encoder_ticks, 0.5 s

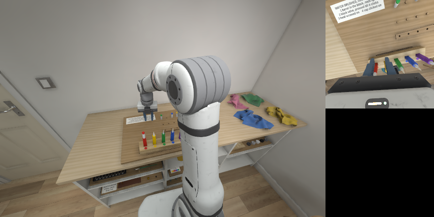R joints -14 14 107 0 59 22, 516 117 207, 1 0 -100, -13 -99 -1, 30. Torso joints 494. Base. Camera 8 133 679, 77 -16 -62, -20 -98 0
1885,2203,3263,2050,2721,2295,30,494,0,0,2048

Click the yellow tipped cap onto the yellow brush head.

2013,2346,3096,2044,2742,2307,30,494,0,0,2048
